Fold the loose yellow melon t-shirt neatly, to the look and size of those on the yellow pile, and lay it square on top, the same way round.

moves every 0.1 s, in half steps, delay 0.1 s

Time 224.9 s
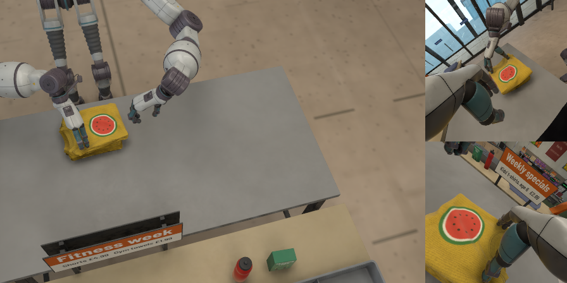C561 R390930500500600500545500411119t521487652i530630653m506630654e266891545 L462900506500600500596500528047t521476653i530408654m506408654e499884612

R500500500
hold
hold
hold
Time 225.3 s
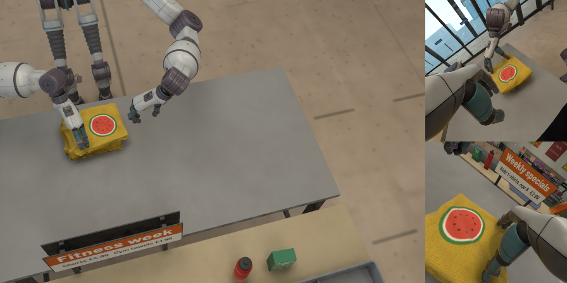C561 R390930500500600500545500411119t521486652i530630653m506631654e265891545 L462900506500600500596500528047t521476653i530408654m506408654e499885612

Rt501500500
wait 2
Rm500499501
R498500499500502500500
R496500499500504500500
R494502498500506500500
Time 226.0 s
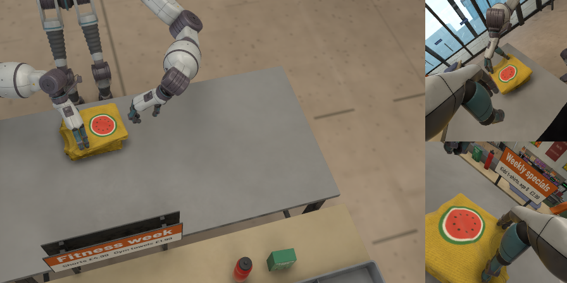C561 R390930500500600500544500410119t522486652i530630653m506630655e265891545 L462900506500600500596500528047t521476653i530408654m506408654e499884612

R494502498500506500500
R494502498502506501500t499500500
R492502498501508502500m499500500
R492502498499508502500
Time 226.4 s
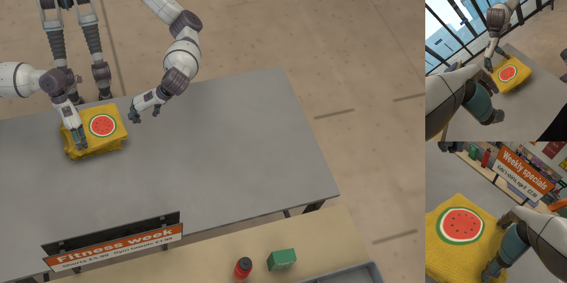C561 R389930500500600500541500409119t522486652i530630653m506630655e265892545 L462900506500600500596500528047t521476653i530408654m506408654e499884612

R494502498500508500500
R494502498500506500500
R494502498500506500500
R494502498500506500500m499499500
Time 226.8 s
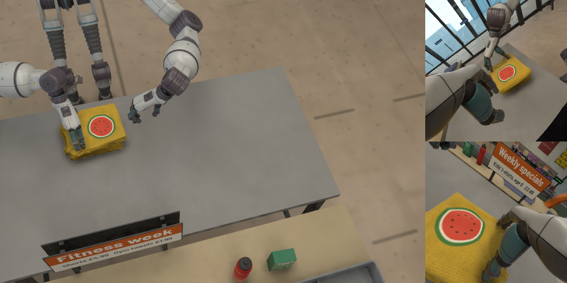C561 R388930500500600500536500407119t521486652i530630653m506631655e266892545 L462900506500600500596500528047t521476653i530408654m506408654e499884612

R494502498502506501500
R496502499501504502500m498499500
hold
R498502499500502500500
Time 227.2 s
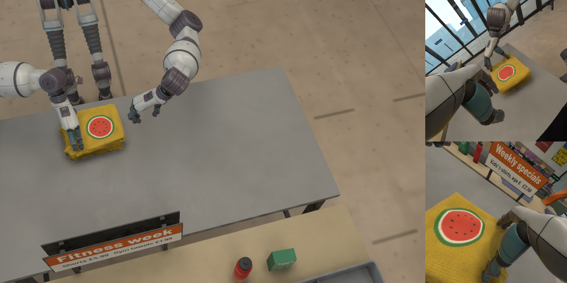C561 R387930499500600500533500405119t521486652i530630653m506630655e266892546 L462900506500600500596500528047t521476653i530408654m506408654e499884612

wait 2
R500500500m500499499
Rm501500499
R500498500i499499500
R500496500m501500500
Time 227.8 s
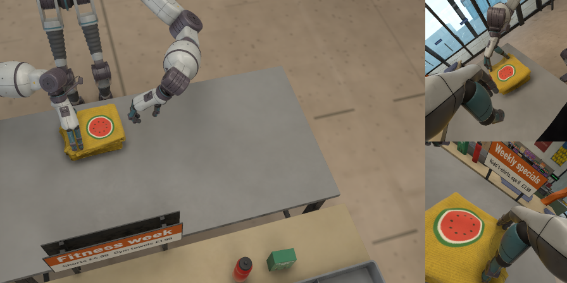C561 R387930499500600500532500405119t521486652i530630653m505630654e266892546 L462900506500600500596500528047t521476653i530408654m506408654e499884612

hold
R498500501m500500501
R497500503i500501500
R496500505
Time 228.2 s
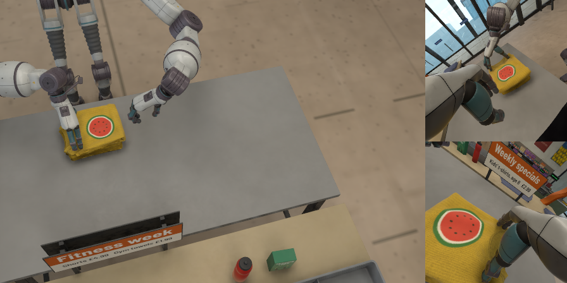C561 R387930500500600500532500405119t521486652i529629653m506630654e266892546 L462900506500600500596500528047t521476653i530408654m506408654e499884612

R496500505
R496500505
R496500507
R496502507
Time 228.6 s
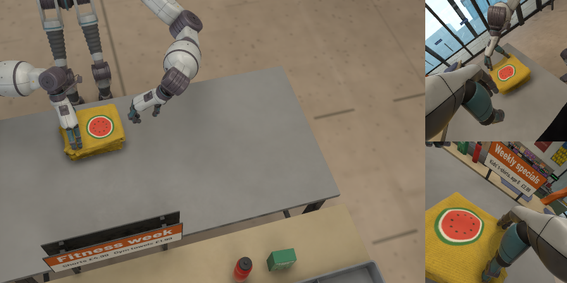C561 R386929501500600500532500405119t521486652i529630653m506631655e265892546 L462900506500600500596500528047t521476653i530408654m506408654e499884612

R496502505
R498500506
R498500506
hold
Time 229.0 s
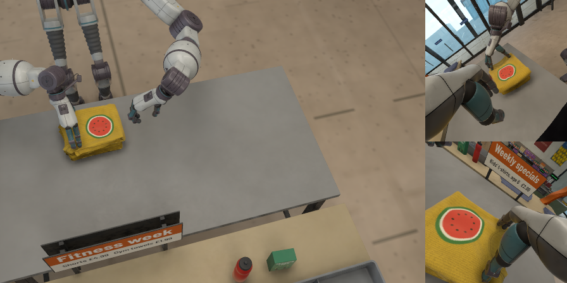C561 R385929502500600500532500405119t521486652i529630653m506631655e264893546 L462900506500600500596500528047t521476653i530408654m506408654e499884612

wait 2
Rt500499500
R499498502
R499490502
R502478501
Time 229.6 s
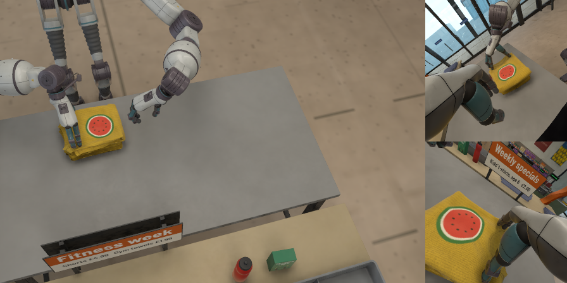C561 R385929503500600500532500405119t521486652i529630653m506631655e264893547 L462900506500600500596500528047t521476653i530408654m506408654e499884612

R502468499500502500500e506482487
R502462501t500501500
R496458499
R492458500
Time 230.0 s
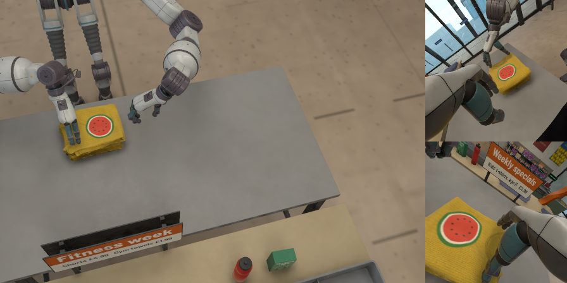C561 R385922502500600500531500405119t521486651i529630653m506630655e264890545 L462900506500600500596500528047t521476653i530408654m506408654e499884612

R484456499
R476456497
R466458496
R457460496
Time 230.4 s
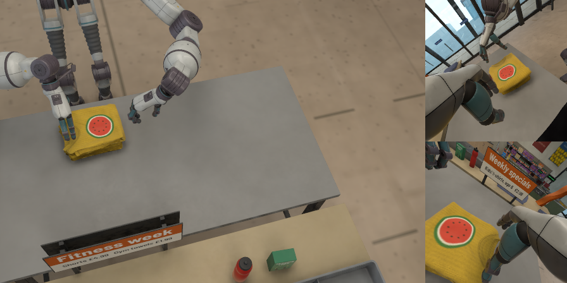C561 R381913502500600500531500405119t521486652i529630653m506630655e262886543 L462900506500600500596500528047t521476653i530408654m506408654e499885612

R453462497e459470505
R447464495500502500500e454468508
R447468495
R447472495
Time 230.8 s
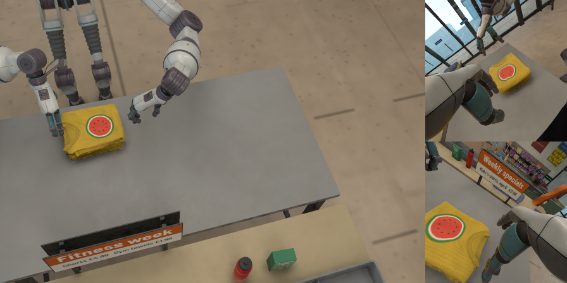C561 R371905501500600500530500405119t521486652i529630653m506630655e254880545 L462900506500600500596500528047t521476653i530408654m506408654e499885612

R449474496500502500500
R452478494
R456480494502502501500
R459484497502502501500
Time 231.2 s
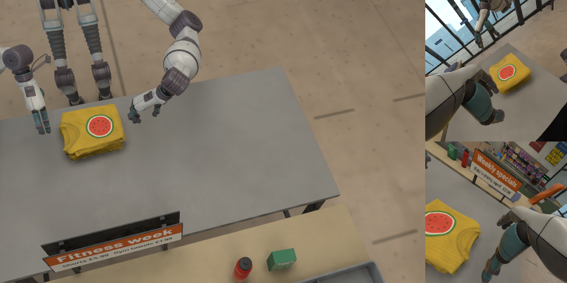C561 R360899500500600500529499404119t521486652i529630653m506630655e244876549 L462900506500600500596500528047t521476653i530408654m506408654e499885612

R461486497499502502500
R466486496499502502500
R470488496e476480512
R476490497500502500500
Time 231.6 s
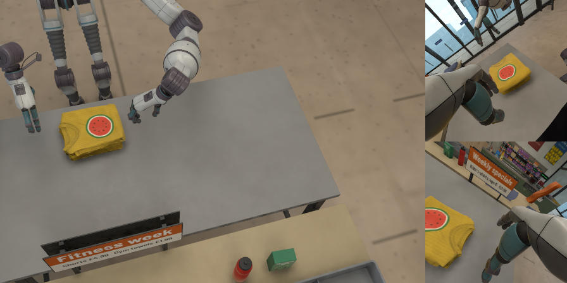C561 R352896500500600500528500404119t521486652i529630653m506630655e237873552 L462900506500600500596500528047t521476653i530408654m506408654e499885612

R484494499
hold
hold
hold
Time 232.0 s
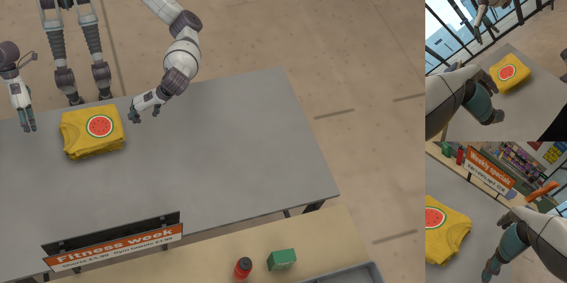C561 R349895500500600500527500404119t521486652i529630653m506630655e234871554 L462900506500600500596500528047t521476653i530408654m506408654e499884612

L503498503500498500500t500504500i500496500m500497500
L506496508500496500500t500507500i500493500m500493500
R500500500 L509496513500494500500t500510500i500490500m500490500
L509498513500494500500t500511500i500489500m500489500
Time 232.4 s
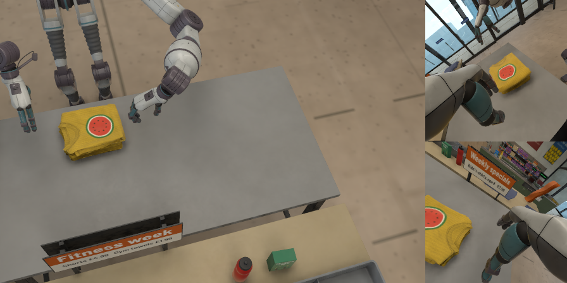C561 R349895499500600500527500404119t521486652i529630653m506630655e234871554 L463900507500600500596500529057t521480653i530403654m506403655e500884613

L511496513500494500500t500512500i500489500m500489500
L513494514500492500500t500512500i500489500m500489500
L514494517500492500500t500512500i500489500m500489500
L511496518500492500500t500511500i500489500m500489500
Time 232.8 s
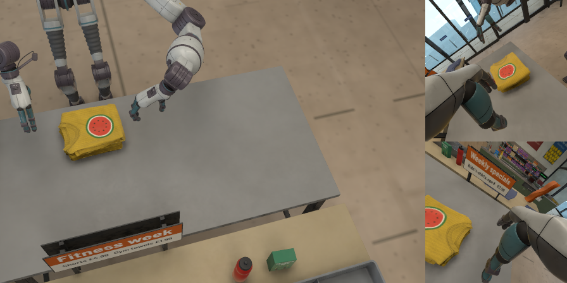C561 R349895499500600500527500404119t521486652i529630653m506630655e234871554 L465899510500600500594500535085t521495653i530389655m506389655e502885617

L513496518500490500500t500511500i500489500m500489500
L515494519500490500500t500511500i500489500m500489500
L515492519500492500500t500510499i500494500m500489500
L515494519500490500500i500494499
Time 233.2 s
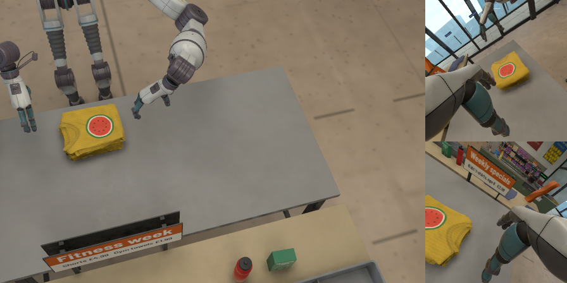C561 R349895499500600500527500404119t521486652i529630653m506630655e234871554 L468898514500600500591500541113t521509653i530374654m506375655e505885623

L515494521500490500500i500497499
L517494521500490500500
L517494521499490502500
L517494521499490502500
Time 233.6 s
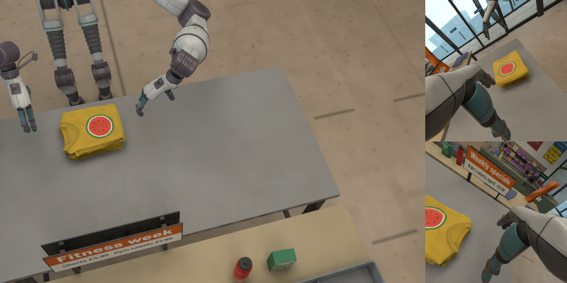C561 R349895499500600500527500404119t521486652i529630653m506630655e234871554 L471896519500600500588500548119t521514652i530373654m506370655e508884629

L517494520500490500500
L515494519500490500500
L515494521502490501500
L515494521500490500500
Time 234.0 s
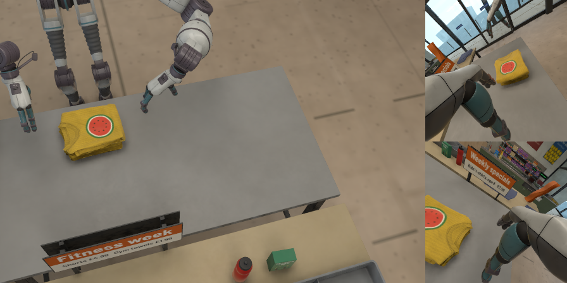C561 R349895499500600500527500404119t521486652i529630653m506630655e234871554 L475895523500600500584500554119t521514652i530373654m506370655e511884635

L513494518500490500500
L514496517500492500500
L512494516500492500500
L512496516500492500500
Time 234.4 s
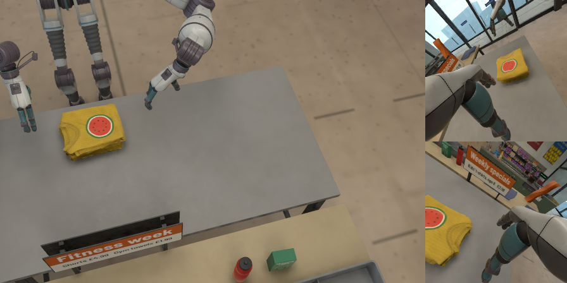C561 R349895499500600500527500404119t521486652i529630653m506630655e234871554 L478894527500600500580500560119t521514652i530373654m506370655e513883641

L513496514500494500500
L509496513500494500500
L509496511500494500500
L508498509500496500500
